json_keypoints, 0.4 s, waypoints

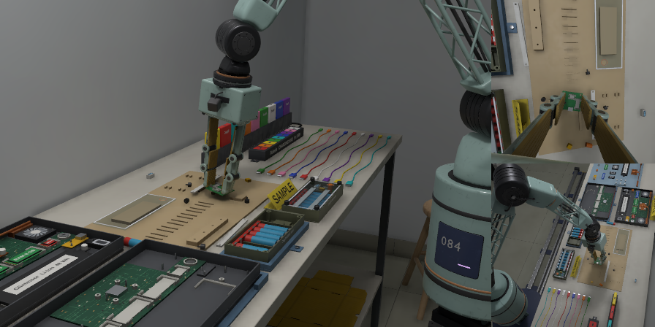R 610 -374 873, 5 -13 -99, 28 -95 14, 42. Base. Camera 1403 696 1299, -61 -74 -28, -78 63 2
{"arm": {"points": [604.2, -358.5, 991.5, 601.3, -344.9, 868.4, 618.7, -403.6, 877.0]}, "base": [0.0, 0.0, 0.000]}

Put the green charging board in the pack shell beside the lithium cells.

{"arm": {"points": [613.9, -227.4, 1011.3, 606.0, -209.4, 890.0, 626.9, -258.0, 893.0]}, "base": [-0.1, -0.1, 0.000]}
